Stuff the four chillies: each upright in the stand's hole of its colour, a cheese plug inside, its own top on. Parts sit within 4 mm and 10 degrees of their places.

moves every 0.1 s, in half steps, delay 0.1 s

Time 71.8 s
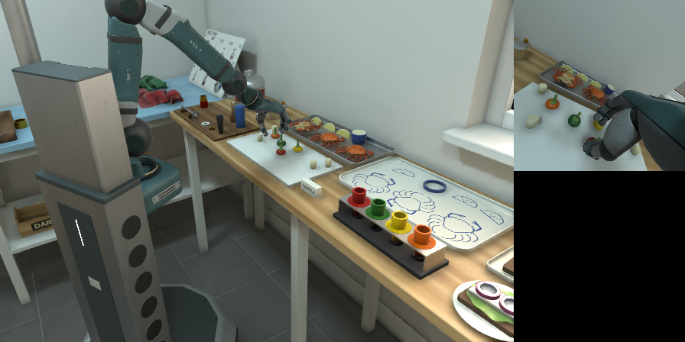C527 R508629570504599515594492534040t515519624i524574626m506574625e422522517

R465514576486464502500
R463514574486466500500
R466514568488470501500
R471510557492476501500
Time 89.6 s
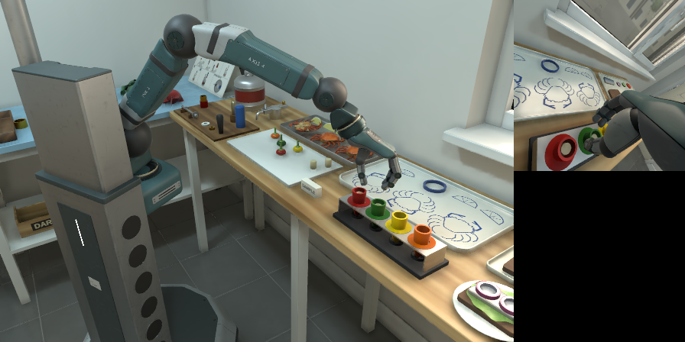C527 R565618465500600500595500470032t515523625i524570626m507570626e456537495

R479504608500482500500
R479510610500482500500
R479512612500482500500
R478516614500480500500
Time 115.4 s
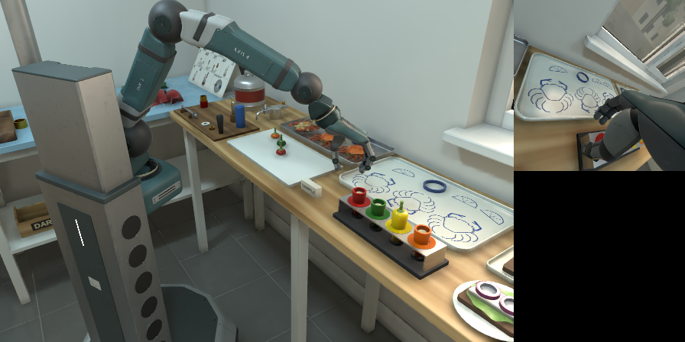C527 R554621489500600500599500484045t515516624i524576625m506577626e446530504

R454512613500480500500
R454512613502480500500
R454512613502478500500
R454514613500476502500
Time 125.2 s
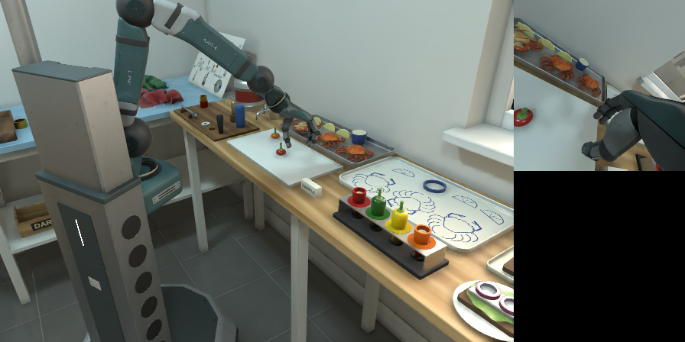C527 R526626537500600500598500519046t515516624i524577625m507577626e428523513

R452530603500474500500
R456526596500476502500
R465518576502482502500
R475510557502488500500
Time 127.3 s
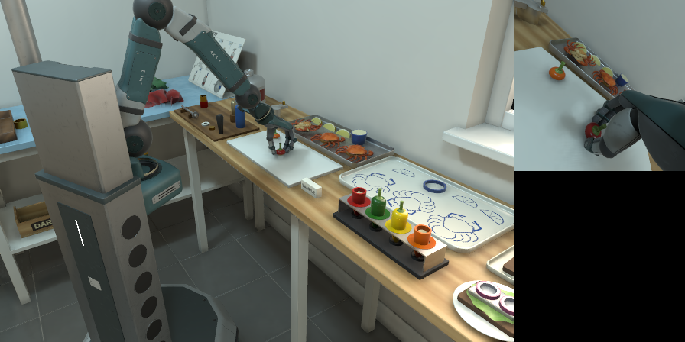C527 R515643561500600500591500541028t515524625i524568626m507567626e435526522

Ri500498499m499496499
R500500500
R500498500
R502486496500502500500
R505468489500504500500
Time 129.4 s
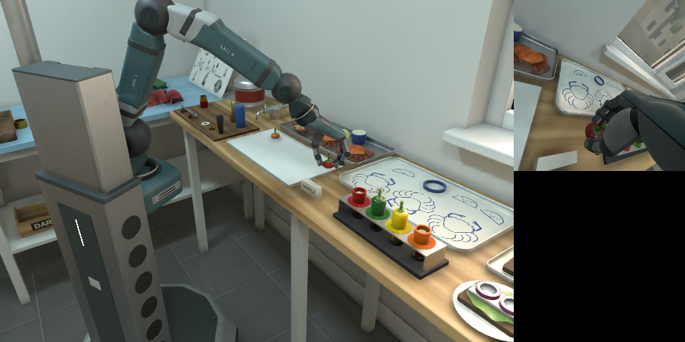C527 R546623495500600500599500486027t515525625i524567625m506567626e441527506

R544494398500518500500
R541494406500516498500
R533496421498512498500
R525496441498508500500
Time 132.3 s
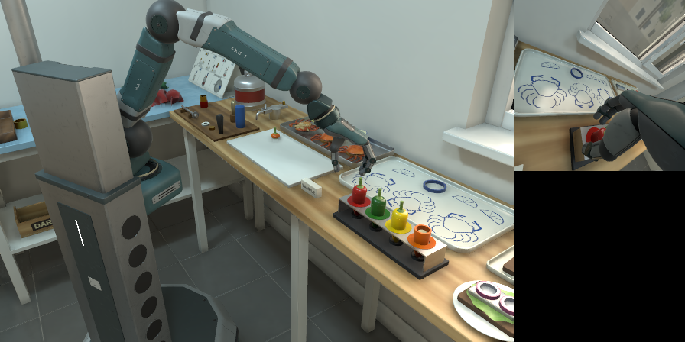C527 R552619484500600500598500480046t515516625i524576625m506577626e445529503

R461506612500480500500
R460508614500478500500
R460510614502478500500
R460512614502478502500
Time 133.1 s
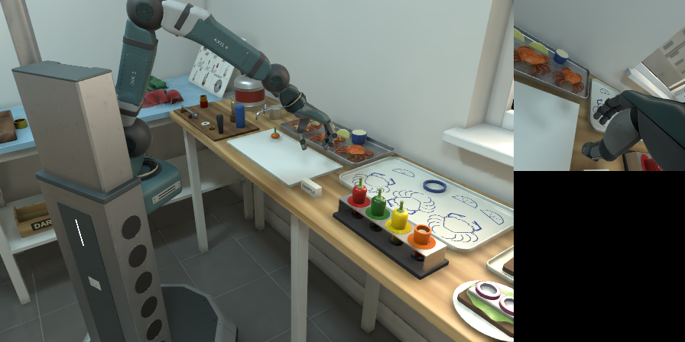C527 R537623525500600500600500510046t515516625i524576625m506577626e434524512

R458514616502474500500
R460516616502474500500
R460516616502474500500
R458516616500474502500
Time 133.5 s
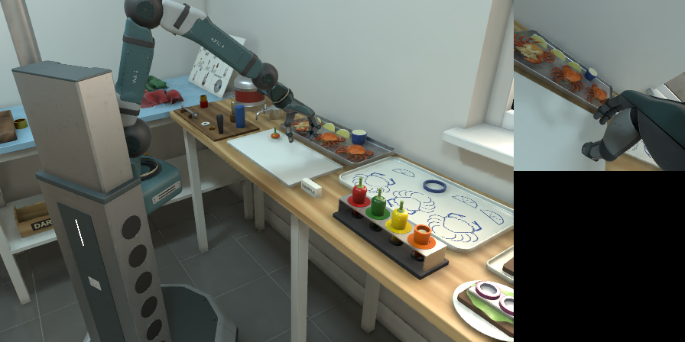C527 R528626551501600500595499530046t515516625i524576625m506577626e432524517

R456516616500474502500
R458518616500474500500
R458518616502474500500
R458516616502474500500
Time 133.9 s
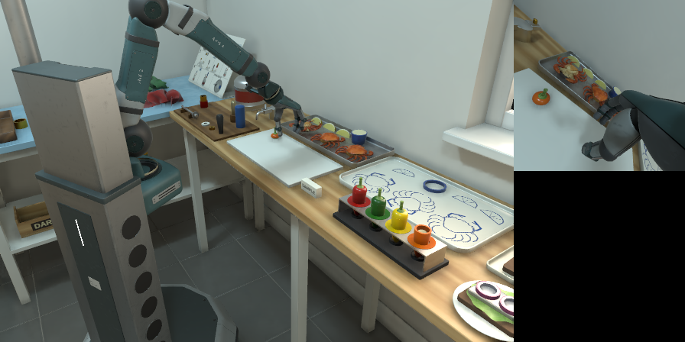C527 R521629570500600500589500545046t515516625i524576625m506577626e433525521

R459514610502476500500
R462512600502478500500
R470510581500482500500
R479506560500488500500
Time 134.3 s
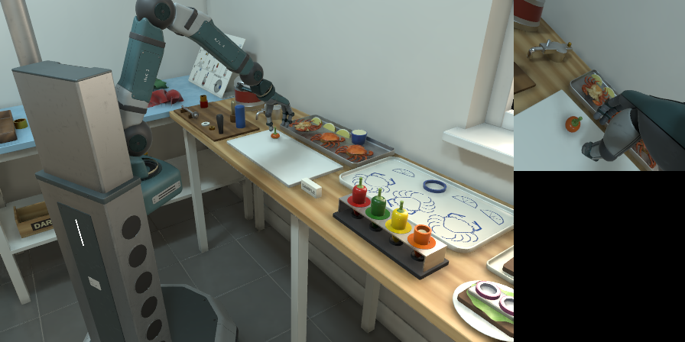C527 R513632592500600499580500560046t515516625i524576625m506577626e435527530

R486502533
R492500513502498500500
hold
R500500502
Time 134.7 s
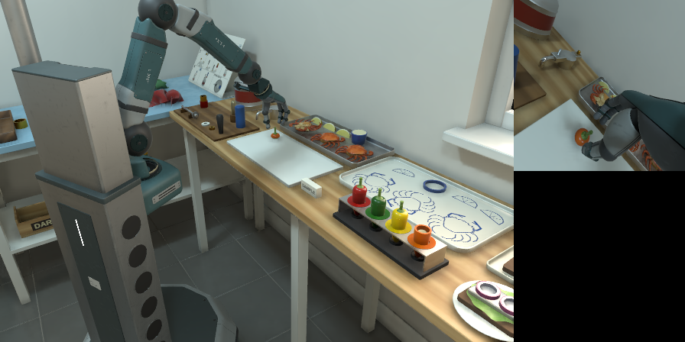C527 R511632596500600500578500563046t515516625i524576625m506577626e435528531

R500504500t500506500i500495500m500494500
R500528500
R500552500t500506500i500495500m500494500
R502554500t500505500i500495500m500494500
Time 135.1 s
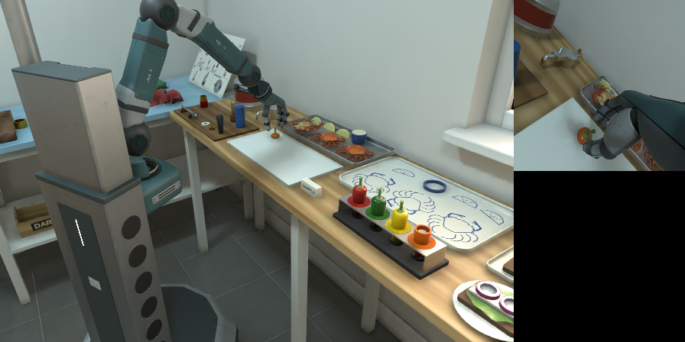C527 R511636596500600500578500563037t515521625i524572625m506572626e436528532

R500538500t500505500i500495500m500494500
R500518500t500505500i500495500m500494500
Rt500505499i500495500m500494499
Rt500503499i499499500m500498499
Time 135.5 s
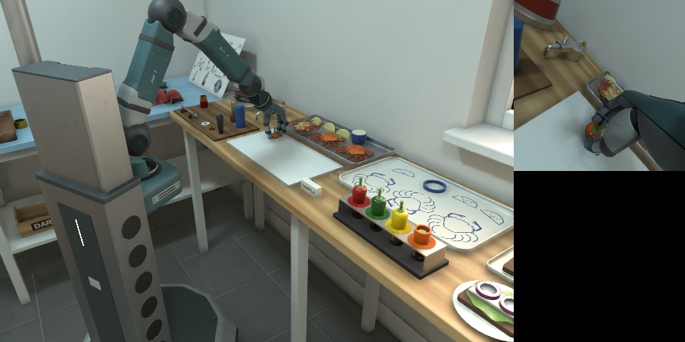C527 R511643597500600500578500563028t515524625i524567626m506567626e440531535

Rt500505499m500498499
hold
Ri500499499
hold
hold
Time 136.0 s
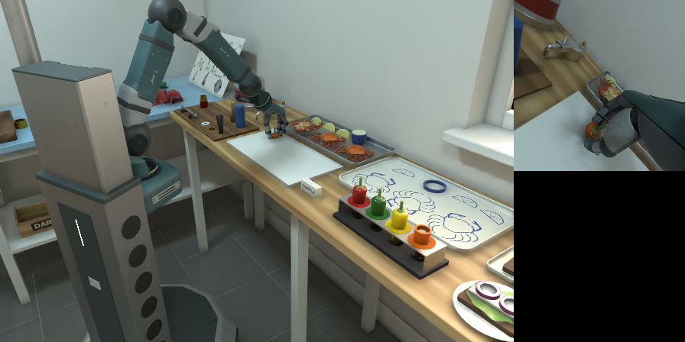C527 R511643597500600500578500563028t515525625i524568625m506567626e440531535

R500498500
R500492498
R503476488500502500500
R509460475500506500500
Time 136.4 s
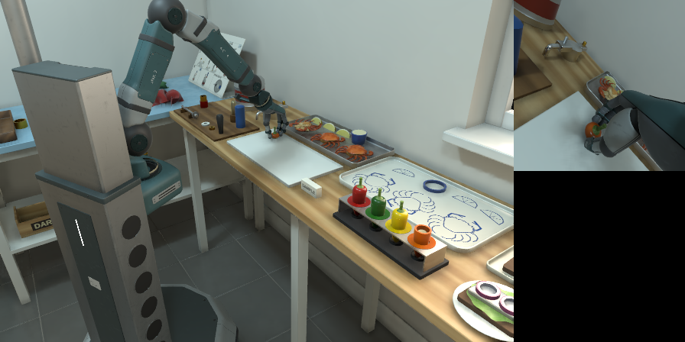C527 R511642597500600500578500563028t515525625i524568625m506567626e440530535

R522450450500512500500
R533448425500518500500
R541452408500522500500
R542456400500522500500
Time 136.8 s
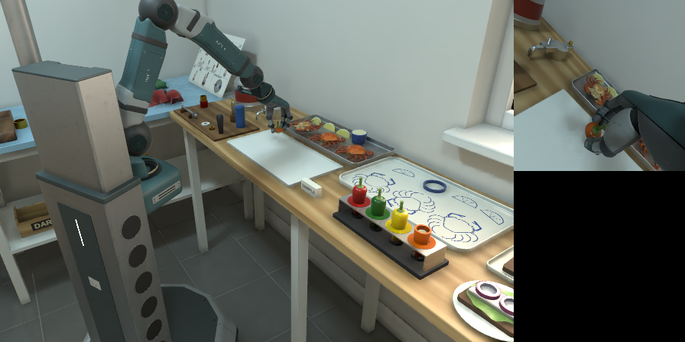C527 R515633587500600500583500556028t515525625i524568625m506567626e435527528

R544460397498524500500
R545462395498524500500
R547464393498526500500
R547466393500526500500
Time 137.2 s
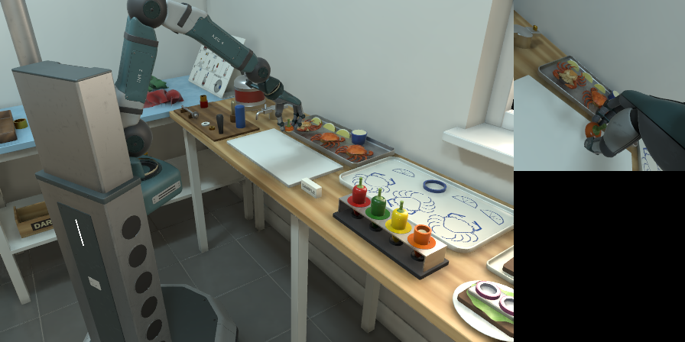C527 R524623565500600500592500540028t515525625i524568625m506567626e431524519

R547468391500526500500
R547468391498524500500
R547470391498524500500
R545472391498524500500
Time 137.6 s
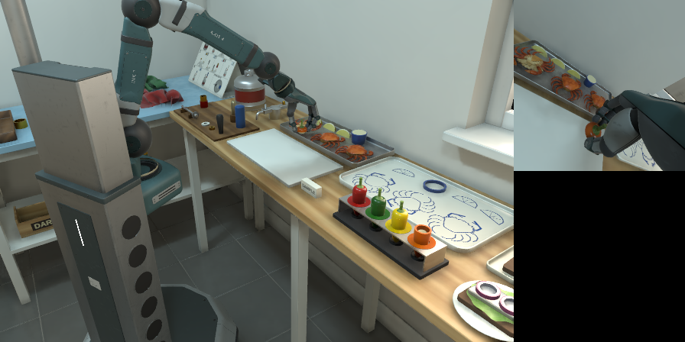C527 R532618547500600501597500525028t515525625i524568625m506567626e430523516

R545474389500524500500
R545474389500524500500
R547476389498524500500
R547478389498522500500
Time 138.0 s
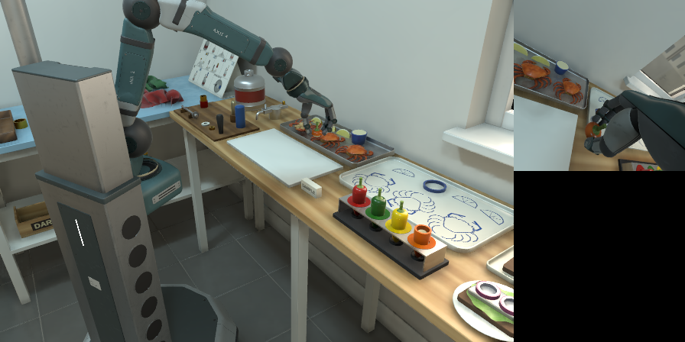C527 R542611523500600501600500505028t515525625i524568625m506567626e433524511

R545480389498522500500
R545482389498522500500
R545484389498520500500
R545486389498520500500
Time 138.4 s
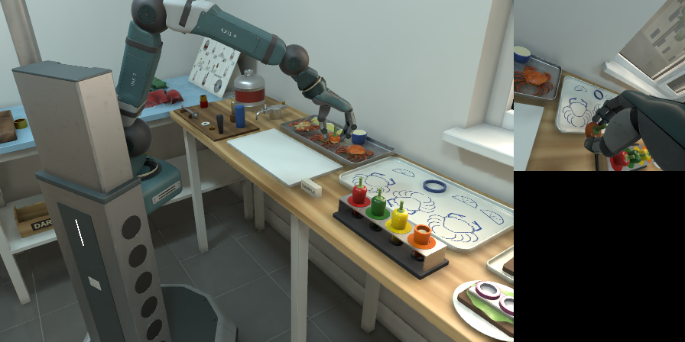C527 R552607501500600500600501490028t515525625i524568625m506567626e441527507

R543486388500520498500
R543488388500518498500
R543492390498516500500
R545496391498516500500
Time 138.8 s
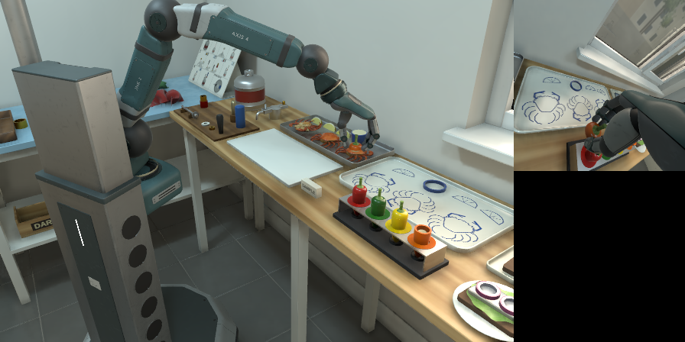C527 R561605479500600500597500477028t515525625i524568625m506567626e450532500

R545498391500516498500
R543502390500516498500
R543508390498514498500
R543514390498514500500
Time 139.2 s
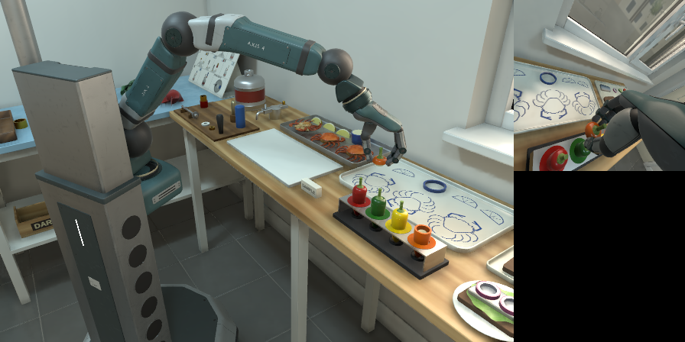C527 R570605457500600500594501466028t515525625i524568625m506567626e461541491

R543524392500512500500
R542534398500512500500
R537546410498510498500
R531556423498508498500
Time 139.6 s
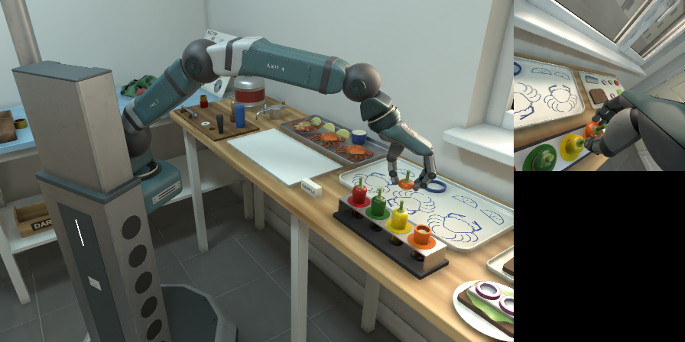C527 R578609438499600501591501459028t515525625i524568625m506567626e470553483

R520556446498506498500
R512548465
R506526485
hold
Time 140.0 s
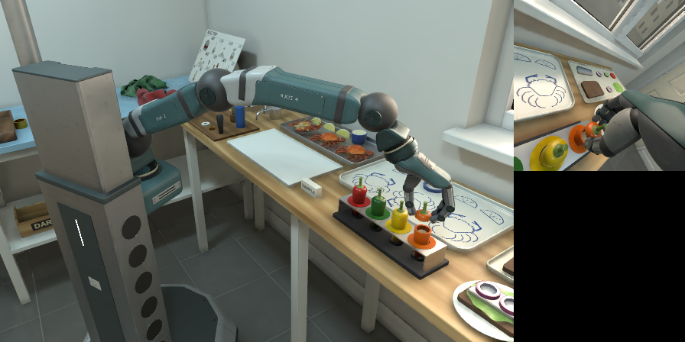C527 R583620426500600500589500455028t515525625i524568625m506567626e476566476

hold
hold
hold
R500510500
R500520500
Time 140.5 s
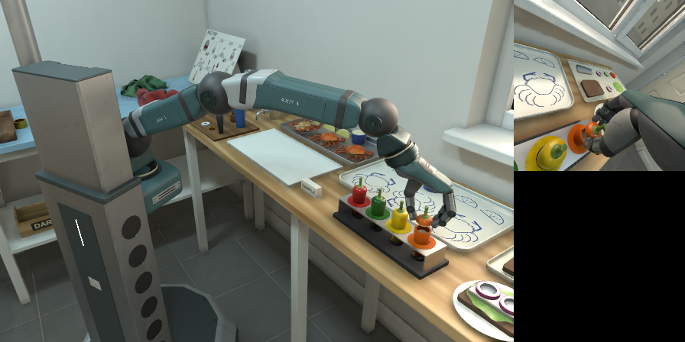C527 R583621425500600500589500455028t515525625i524568625m506567626e477567476

R500522500
R500516500
R500508500
hold
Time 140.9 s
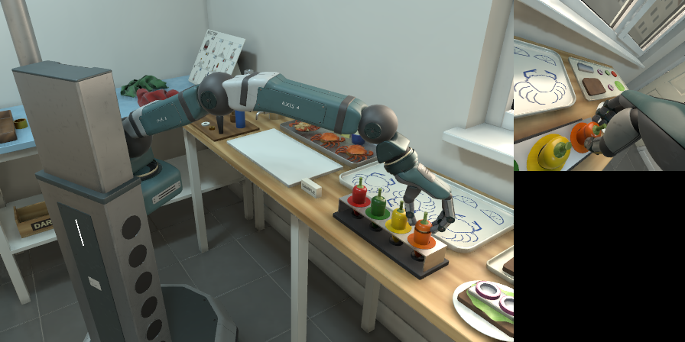C527 R583625425500600500589500455028t515525625i524568625m506567626e477567476

hold
R500500500
Rt499503499i500499500m500498499
R500498500t500501500m500499500
Rt500499500i500501500m500501500
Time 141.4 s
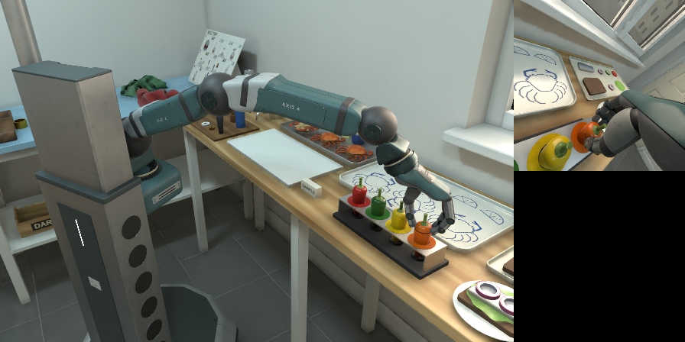C527 R583625425500600500589500455028t515525625i524568625m506567626e477568476

Rt500497500i500503500m500503500
R500498500t500495500i500506500m500505500
R500494500t500484499i500517500m500518499
R500486500t500475499i500527500m500526499
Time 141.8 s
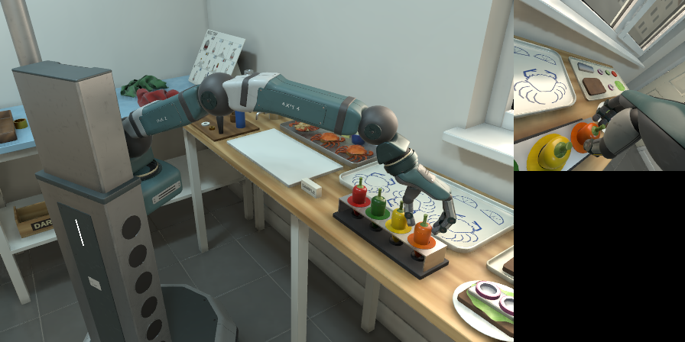C527 R583625425500600500589500455036t515521625i524572625m506571626e477568476

R496466502t501472499i500531499m500532499
R491442505t500479499
R479416510t500487499
R470400515
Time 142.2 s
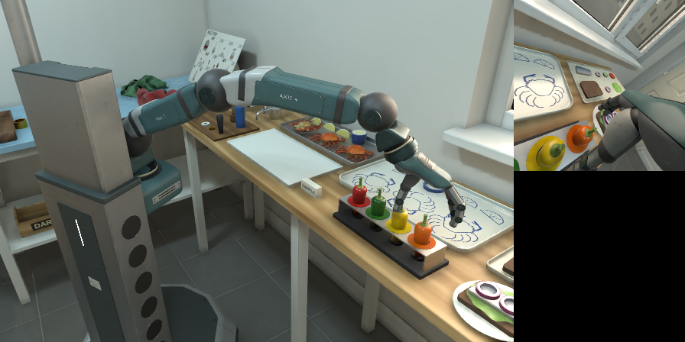C527 R582616426500600500589500455096t515491624i524605624m506604625e476565476

R464398518
R462408518
R466432516
R472456513
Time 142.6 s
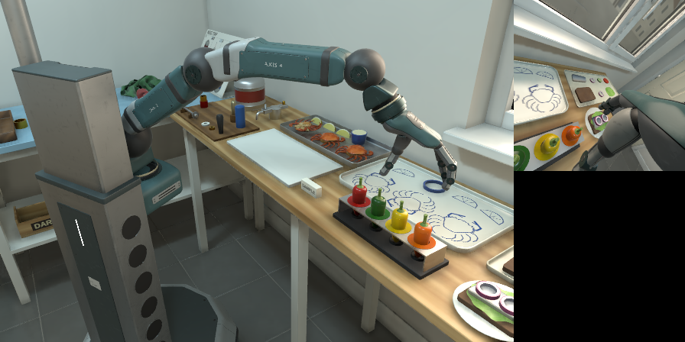C527 R575597429500600499589499455096t515488623i524606624m506606625e470554479

R485478508
hold
hold
R500502500
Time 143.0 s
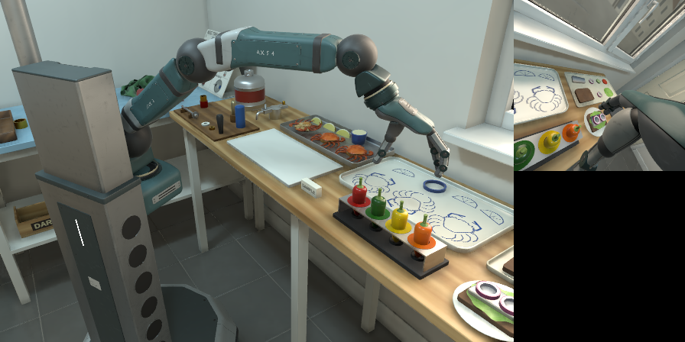C527 R572593431500600500589500455096t515488623i524606624m506606625e466549481

hold
hold
hold
hold
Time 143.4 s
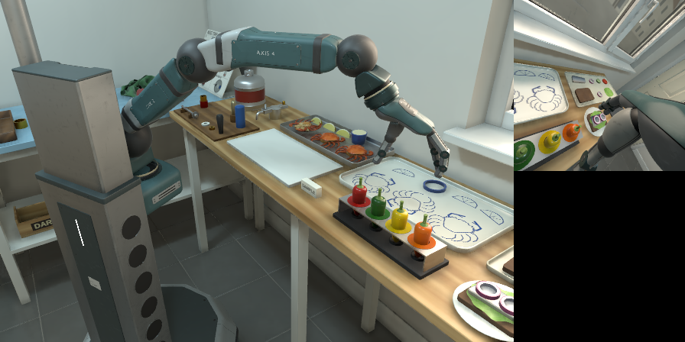C527 R572593431500600500589500455096t515488623i524606624m506606625e466549481

hold
hold
hold
hold
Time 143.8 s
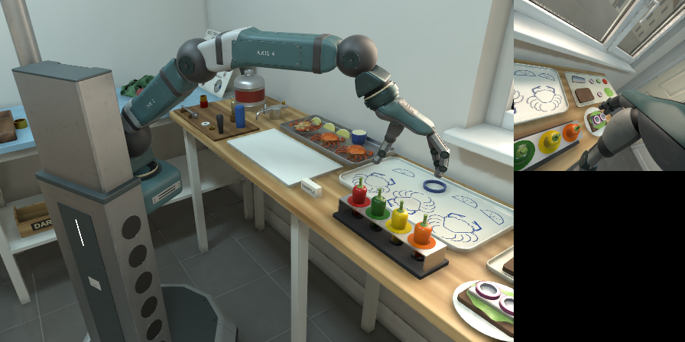C527 R572593431500600500589500455096t515488623i524606624m506606625e466549481

done
